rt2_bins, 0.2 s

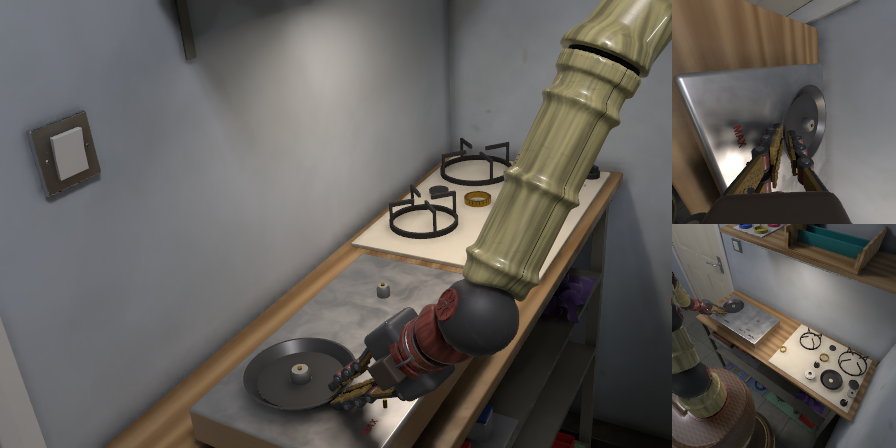R 525 511 92, 72 -12 -68, 67 -10 73, 11. Base. Camera 86 1131 699, 51 -74 -43, -84 -53 -10

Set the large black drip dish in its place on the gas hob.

0 128 128 128 128 128 128 222 128 128 128
